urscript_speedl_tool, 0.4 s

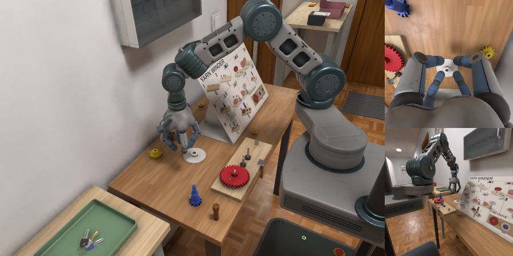R -80 640 763, 1 100 -1, -25 1 97, 35, tips 0 -27 157, 27 0 157, 0 27 157, -28 0 158. Base. Camera 1500, -4 60 80, 100 7 0

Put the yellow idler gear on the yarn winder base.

speedl(in_tool([0.160, 0.154, 0.028, -0.01, -0.01, 0.02]), a=5)
rq_move(198)
set_thumb([0.000, 0.000, 0.000])
set_index([0.000, 0.000, 0.000])
set_middle([0.000, 0.000, 0.000])
set_ring([0.000, 0.000, 0.000])
set_base([0.000, 0.000, 0.000])
